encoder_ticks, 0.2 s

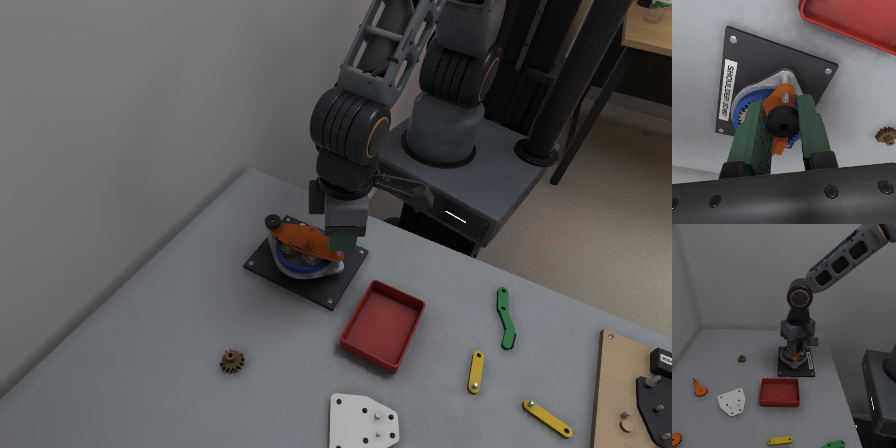R joints -7 15 120 0 46 -125, 436 44 111, -1 0 -100, 74 67 -1, 25. Torso joints 450. Base. Camera 758 279 566, -54 -41 -74, -65 76 5
1972,2214,3410,2050,2575,622,25,450,0,0,2048

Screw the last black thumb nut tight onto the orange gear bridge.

1973,2235,3412,2043,2549,597,15,450,0,0,2048
